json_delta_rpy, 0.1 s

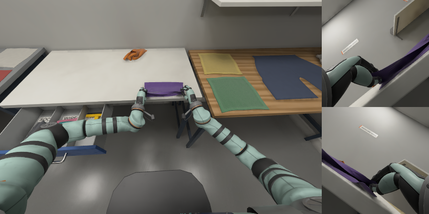R 595 -158 843, 81 31 -50, 53 0 85, 0, tips 13 34 104, 18 46 106, 4 46 105. L 594 58 843, 84 -17 -52, -53 0 -85, 0, tips 13 -34 104, 18 -45 106, 3 -43 105. Base. Head -3 45. Camera 165 -5 1310, 57 -4 -82, -5 -100 1

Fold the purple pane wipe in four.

{"right": {"grip": 0.04}, "left": {"grip": 0.07, "thumb": {"thumb_x": -0.4, "thumb_y": 1.2, "thumb_z": -0.4}, "index": {"index_x": -0.4, "index_y": -1.5, "index_z": -0.7}}}
